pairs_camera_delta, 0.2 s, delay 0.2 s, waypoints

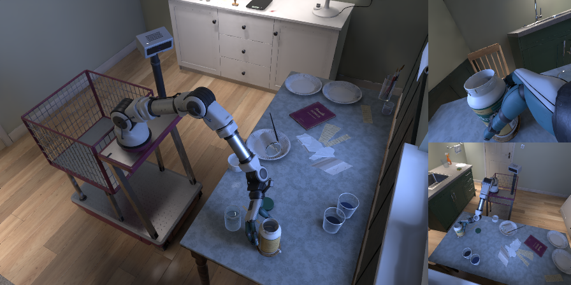R 206 358 1308, 54 84 -2, -77 48 -43, 96, tips 15 -13 123, 21 109 123, 3 106 126, -12 107 122. Camera 2028, -6 -70 -71

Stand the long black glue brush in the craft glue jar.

position x=-27 y=-74 z=-30 rotation rx=-0.4 ry=+0.2 rz=-0.1 thumb thumb_x=+0 thumb_y=+1 thumb_z=+0 index index_x=+0 index_y=-4 index_z=+1 middle middle_x=+0 middle_y=+0 middle_z=+0 ring ring_x=+0 ring_y=+0 ring_z=+0
